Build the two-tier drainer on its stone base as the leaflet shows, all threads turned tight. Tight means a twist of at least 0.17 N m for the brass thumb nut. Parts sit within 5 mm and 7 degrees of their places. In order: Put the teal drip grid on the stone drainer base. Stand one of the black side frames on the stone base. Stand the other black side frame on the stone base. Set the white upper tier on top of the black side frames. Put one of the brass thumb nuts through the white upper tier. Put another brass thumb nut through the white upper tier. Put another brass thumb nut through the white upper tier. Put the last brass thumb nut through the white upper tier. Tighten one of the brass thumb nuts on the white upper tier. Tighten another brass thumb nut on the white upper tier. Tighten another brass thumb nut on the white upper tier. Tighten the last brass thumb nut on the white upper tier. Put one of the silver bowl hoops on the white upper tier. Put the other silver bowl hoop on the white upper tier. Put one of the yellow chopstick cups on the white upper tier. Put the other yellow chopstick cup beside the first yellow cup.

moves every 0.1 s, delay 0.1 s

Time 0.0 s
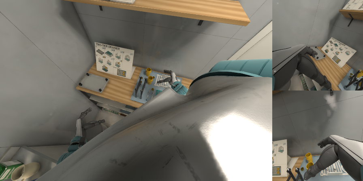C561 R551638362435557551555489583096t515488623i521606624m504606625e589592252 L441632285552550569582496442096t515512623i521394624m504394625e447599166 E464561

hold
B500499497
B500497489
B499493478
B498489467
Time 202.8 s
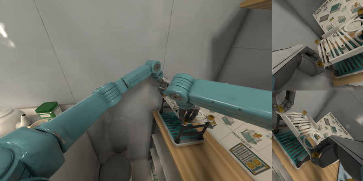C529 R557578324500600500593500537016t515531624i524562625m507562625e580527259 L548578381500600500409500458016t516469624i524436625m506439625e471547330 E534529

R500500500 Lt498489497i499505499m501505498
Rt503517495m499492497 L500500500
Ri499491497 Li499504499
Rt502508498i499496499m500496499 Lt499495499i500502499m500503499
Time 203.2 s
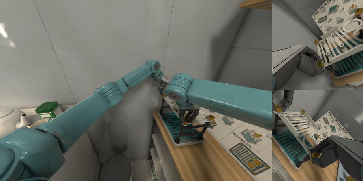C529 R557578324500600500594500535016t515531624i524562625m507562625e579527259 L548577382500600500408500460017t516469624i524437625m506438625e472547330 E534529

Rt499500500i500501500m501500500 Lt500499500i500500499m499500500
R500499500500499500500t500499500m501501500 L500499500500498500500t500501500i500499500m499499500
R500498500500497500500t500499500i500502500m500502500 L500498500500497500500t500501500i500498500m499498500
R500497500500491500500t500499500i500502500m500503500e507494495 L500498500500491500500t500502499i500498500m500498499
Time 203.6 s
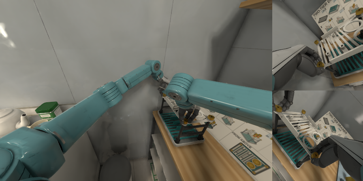C529 R557577324500600500593500537020t515529624i524563625m507563625e579527259 L548577382500600500409500458020t516471625i524435625m506437625e471547330 E534529

R500498500500483500500t500497500i500503500m500504500 L499499500500483500500t500503499i500496500m500497499
R500500500500471500500t500494500i500506500m500506500 L499500500500470500500t500505499i500496500m500494500e493499503
R500501500500457500500 L500501500500457501500t500504501m501494501
R501500500500448500500t500497500e540504474 L501500500500449500500t500503501
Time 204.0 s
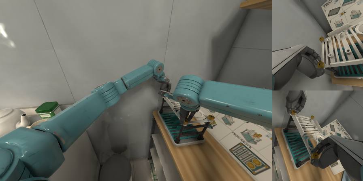C529 R556577324501600500581500558026t515526624i524567625m507567625e585525255 L548577382500600500422500437026t516474624i524432625m506434625e469547331 E534529

R501500499500445501500 L502499499500445499500i500499500
R500499500500447501500e532511475 L501499500501447499500i500499501
R500500500500452500500t501500500 L500500500501451500500
R500499500500457500500 L500500500500457500500
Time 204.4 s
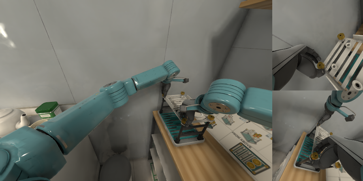C529 R556577324501600500509500600032t514523624i524570625m507570625e600528245 L548577382500600500495500400032t515477625i524430625m507430625e479544327 E534529

R501500500500473501500 L500500499500472500500
R501500501500489501500
R499500501500498500500
hold
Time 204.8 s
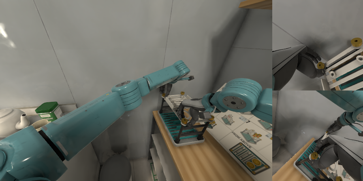C529 R557577324501600500476500597032t515523624i524570625m507570625e604532242 L548577382500600501528501404032t515477625i524430626m507430625e492540320 E534529

Rt500502500i500497500m500498500 Lt500497500i500504500m500503500
R501502499t500505500i500495500m500495500 L500502500t500494500i500506500m500505500
R500503500i500495500 L500503500t500494500i500507500m500505500
Rt500504500i500494500m500495500 Lt500494500i500507500m500506500
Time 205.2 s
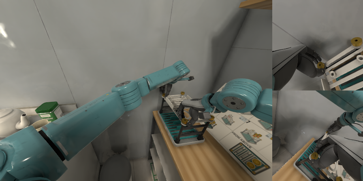C529 R557577324501600500477500597027t515526624i524567626m507567625e605532242 L548577382500600501528501404025t515474625i524434626m507433626e492541320 E534529

R500501500500501500500t500504500i500494500m500495500 Lt500495500i500507500m500506500
Rt500504500i500494500m500495500 Lt500500499i500502500m500506500
Rt500499500i500494500m500497500 L500500500500501500500t500500499i499501499m500506499
R500500500t500506499i499497499m499498499 Lt501491498i499506498m500502499
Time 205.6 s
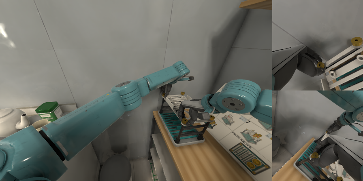C529 R557577324501600500478500597019t515528625i524561626m507563626e605533242 L548577382500600501528501404019t515473625i524438626m507439626e492541320 E534529

R500500500500502500500t501513496i498495497m499495497 L500501500499502500500t501483496i499509497m499504497
R500500500500510500500t501515496 L500500500499509500500t501482496
R500500500500519500500t501513496i499495498e494489504 L500500500500519500500m500505498
R500500500500529500500t501513497i499492498m500494498 L499500501500530500500i498509498m500506498
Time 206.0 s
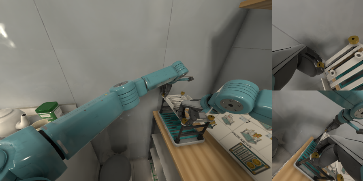C529 R556578324500600500487500599017t515530624i524562625m506562625e604532242 L548577382500600500518500402016t515470625i525439626m506439625e490542321 E534529

R500500500500538500500 L499500500500538500500
R500500500500542500500 L500500500500542500500t501484495i497511497m500507497e464507516
R500500501500543500500 L500500500500543500500t501482494i497512496m500508496
R500500500500543500500t503515496m500493498e470490521 L499500500499543500500t501481494
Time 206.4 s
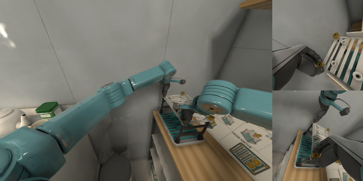C529 R557578324500600500533500594016t514530624i524561625m506562625e598527247 L548578382500600501471500404016t515470625i525439626m506439625e475546329 E534529

R500500500500543500500t503516495i498492497 L499500500499543500500
R500500500500543500500t504517495m500493497 L499500501500542500500
R500500500501541499500 L500500501500541500500
R500499500500527499500m500492497 L500500500500527500500
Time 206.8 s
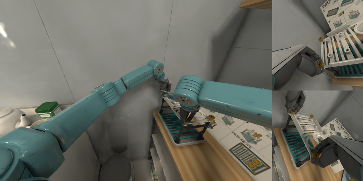C529 R557577324500600500587500550016t514530624i524561625m506561625e585525255 L548577381499600501416500445016t516470625i524439626m506439625e469547331 E534529

Rt503518494i498491497 L500500500500511500500
L500500500500502500500
R500500500501500500500
hold
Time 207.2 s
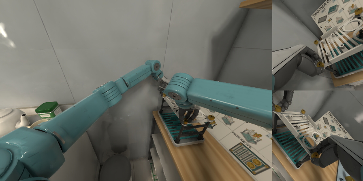C529 R556577324500600499594500535016t515530624i524561625m507562625e579526259 L548577381500600500408500460016t516470625i524439626m506439625e471547330 E534529

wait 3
R500499500
hold
hold
Rt503514496i499492498m499493497 Lt500485496i498510497m500506498
R500499500500499500500t501505499i499497499m500497499 L500500500500499500500t500494499i499504499m500502499
R500498500500498500500t500499500i500501500m500501500 L500499500500498500500t500501500i500499500m500499500
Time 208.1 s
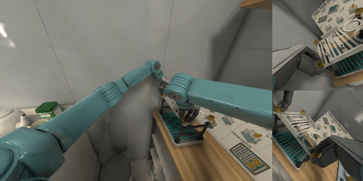C529 R557577324500600500594500535016t515530624i524561626m506562625e579526259 L548577381500600500408500460016t516470625i524439626m506439625e471547330 E534529

R500497500500495500500t500499500 L499498500500495500500t500501500m500499500
R500497500500488500500t500499500i500502500m500502500 L499498500500488500500t500501500i500498500m500498500
R500499500500479500500t500498500i500502500m500502500e517495490 L500499500500479500500t500502500i500498500m500498500
R500500500499464500500t500495500i500506500m500506500 L500500499500464500500t500505499i499495499m500496499
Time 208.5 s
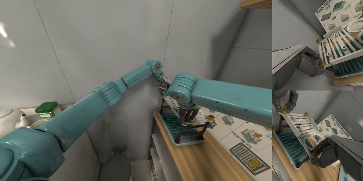C529 R557577324501600500588500547021t515528624i524563626m507564626e581525257 L548577382500600500414500448021t515472625i525436627m506436626e470547330 E534529

R500500500499451500500t500493500i500507500m500507500 L500500499500451500500t500508499i499491499m500493500
R501501499499445501500t500495500e541506472 L501500500500445500500t500504499i499494499
R501501499500445501500t500499500m500502500 L502499500500445500500t500501500m500497500
R500500500500449501500 L501499500501449500500i500501500m500499500
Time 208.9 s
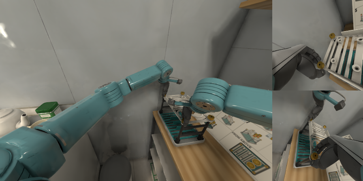C529 R557577324501600499537500593034t515522624i524570626m507571626e595526249 L548577382499600500468499405034t515478624i524429625m506430625e473547330 E534529

R500500500500453500500 L501500500501453500500
R500500501501464500500 L500500500500464500500
R501500501501482501500e505505496 L500500499500481500500
hold
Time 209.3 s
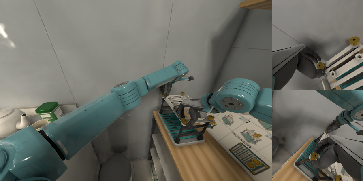C529 R556577325501600501478500598033t515523624i524570626m507570626e604532242 L548577382500600500526500404032t515477624i524430626m506430625e491541321 E534529

R499499500500499500500
hold
hold
R500502500t500506500i500494500m500494500 L500501499t500495500i500506500m500505500
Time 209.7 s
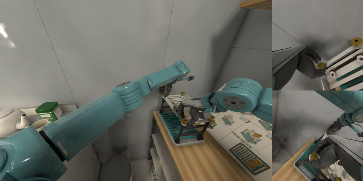C529 R557577325501600501476500597033t515523624i524570626m507570626e604532241 L548577382500600500528500404032t515477624i524430626m506430625e493541319 E534529

R500503500499501500500 L500502500
Rt500506500i500494500m500494500 L500502500i500506500m500505500
R500501500t500505500i499494500m500494500 L500501500500501500500t500496500i500506500m500505500
Rt500504500i500494500m500494500 Lt500496500i500506500m500505500
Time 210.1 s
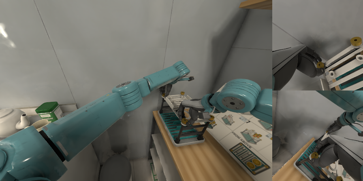C529 R557577324501600500477500597021t515528625i524564626m507564626e604532242 L548577382500600500528500404022t515472624i524436626m506435625e493541319 E534529

R500500500500501500500t500500499i500498499m500498499 Lt500501500i500501500m500505500
Rt501508498i499497499m500497498 Lm500505500
R500501500500502500500t502516496i499495498m499495497 L500501500500502500500t500494499i499505499m500501499
R500500500500510500500t502521494i498492497m499492496 L500500500500511500500t501486497i499508498m500503498
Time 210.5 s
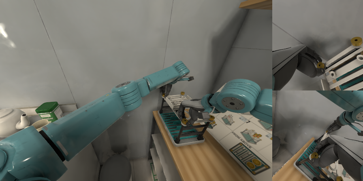C529 R557577324501600500478500598019t515528624i524562625m507562626e604532242 L548577382500600500527500404020t515474625i524438626m506439626e492541320 E534529

R500500500500520500500t502519494i498491497 L500500500500520500500
R499500501500531500500i498489496m500491496 L500500500500531500500t501486496i499508497m500504498
R500500500500538500500i498489497 L500500500499538500500t501486496m500505498e463509518
R500500500501542499500m500491497 L500500500499542500500i498509497
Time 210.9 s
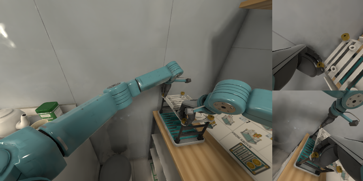C529 R557578324500600499512501599016t514531624i524562625m506562625e602529244 L548578382499600501492501400017t516471624i524439626m507439625e483545325 E534529

R500500500501543499500e473488520 L500500500500543500500t501485496
R500499501500543500500 L500500500500543500500t501484495i498511497m499506497
R500500501500543500500 L499500500500542500500t501482494i498512496m499507497
R500500500500543500500 L499500501499542500500
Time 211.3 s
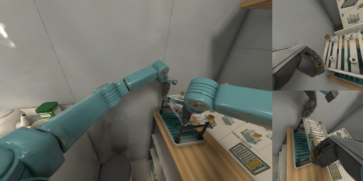C529 R557577325501600500568500573016t514530624i524561626m506561625e592525251 L548578381499600501436500424017t516470624i524438626m506439625e471548330 E534529

R500500500501540500500e467500518 L500500501499540500500
R500500500501525500500 L500500500500526500500t500483495
R500499499500509500500
hold
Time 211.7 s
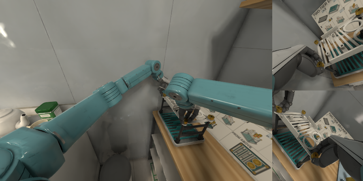C529 R557577324500600500593500535016t514530624i524561626m506561625e579525258 L548577381500600501408500460016t516470624i524439626m506439625e471547330 E534529

R500500500
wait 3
Rt502510498i499495499m500496499 Lt500491498i499506498m500504499
Rt499500500i500499500m500499500 L500500500500499500500t501500500i500501500m500501500
R500499500500498500500t500499500i500501500m500501500 L500499500500498500500t500501500i500499500m500499500
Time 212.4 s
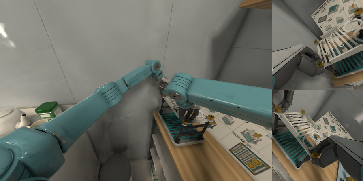C529 R556577324500600500593500536017t514530624i524562626m506562626e579525259 L548577381500600500408500460017t516470624i525438626m506439625e471547330 E534529

R500498500500495500500t500499500i500502500m500502500 L500498500500496500500t500501500i500498500m500498500
R500498500500488500500t500499500i500503500m500502500 L499498500500488500500t500501500i500498500m500497500
R500498500500479500500t500498500i500503500m500503500 L500498500500478500500t500502500i500498500m500497500
R500499500500465500500t501493499i500507499m500507499 L500500500500465500500t499506499i499492499m500493499
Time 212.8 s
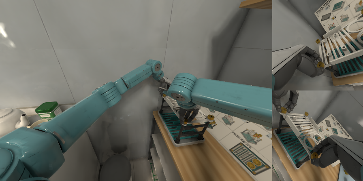C529 R557577324500600500588500547022t514527625i524564626m506564626e581525257 L547577381500600500415500448022t517472625i525435626m506436625e470547330 E534529

R500500500500453500500t501495499e537500477 L501500500500454500500t499505500m500494500e505496498
R501501499499447500500t501497500 L501500499500447500500t499503500i499495499
R501500499499445500500t501500500i500501500 L501499499500445499500i500499500
R500501500500449501500e529512477 L500500500501448499500i500501500
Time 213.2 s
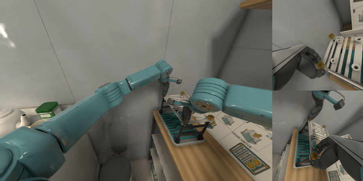C529 R557577324501600499538500592033t514522624i524571625m506570625e595525249 L548577381499600500466500406033t516477624i524429625m506430625e473546330 E534529

R500501501500453501500 L501500501501453500500
R500499501500463501500 L500499500500462500500
R501499500501480501500 L500500499500479500500
hold
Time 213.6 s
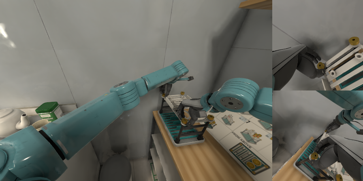C529 R556577325501600500479500598032t515523624i524570625m506571625e604531242 L548577382500600500526500404032t516477624i524429625m506430625e490542321 E534529

R499501500500499500500
hold
hold
hold
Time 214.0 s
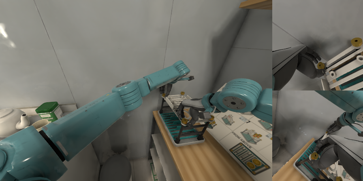C529 R557577325500600500477500597032t515523624i524570625m506571625e604532241 L548577382500600501528501404032t516477624i524429625m506430625e493541320 E534529

R500501500t500501500i500499500m500499500 L500502500t500498500i500501500m501502500
R500502500t500504500i500496500m500496500 L500503500t500495500i500505500m501505500
R500502500i500496500 Lm500505500
Rt500504500i500496500m500496500 Lt499495500i500505500m500505500
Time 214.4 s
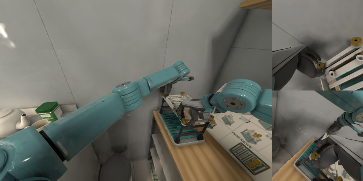C529 R557577325500600500477500597030t515524624i524569625m506569625e605532241 L548577382500600501528501404029t516475624i524431625m507432625e493541320 E534529

R500500500500501499500t500503500i500495500m500496500 L500500500500501500500t499496500i500505500m500505500
Rt500503500m500496500 Lt500498500i500505500m500505500
Rt500503500i500495500m500496500 Lt500501500i500505500m500503500
Rt500499500i499500500m500496500 L500500500500502500500t500496499i499501500m500502499
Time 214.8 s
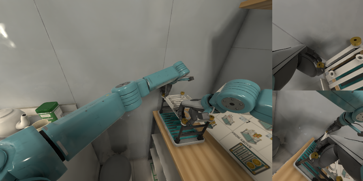C529 R557577325501600500478500597021t515528624i524563625m506564625e604532242 L548578382500600501527501404020t515472625i524437626m507437626e492541320 E534529

R500500500500501501500m500496500 L500500499500510500500t501488497i499503499m500504498
R500500500500503500500t500505499i499497499m500499499 L500500500499520500500t501480495i499505498m499506497
R500500500500510500500t501513497i499494498m500497498 L499500501499531500500t501480494i499508497m499508497e465508519
R500500500500521500500 L500500500500539500500i499510497m499509497
